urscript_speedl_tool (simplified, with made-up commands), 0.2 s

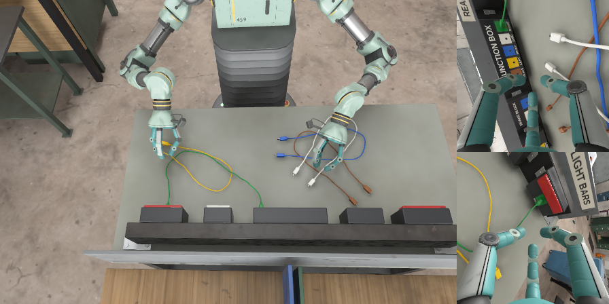R -294 993 469, -5 63 -77, -89 -39 -26, 29, tips 0 -23 147, 19 11 147, -20 11 147. L 241 1063 439, -40 50 -77, -17 79 59, 29, tips 0 23 146, 20 -11 147, -20 -11 147. Base. Camera 1988, -7 90 42, 100 7 0

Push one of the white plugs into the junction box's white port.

right: speedl(in_tool([0.000, 0.000, 0.000, 0.00, 0.00, 0.00]), a=5)
right: rq_move(203)
right: set_thumb([0.000, 0.000, 0.000])
right: set_index([0.000, 0.000, 0.000])
right: set_middle([0.000, 0.000, 0.000])
left: speedl(in_tool([-0.024, 0.029, 0.029, -0.29, 0.10, -0.62]), a=5)
left: rq_move(202)
left: set_thumb([0.000, 0.000, 0.000])
left: set_index([0.000, 0.000, 0.000])
left: set_middle([0.000, 0.000, 0.000])
set_base([0.000, 0.000, 0.00])
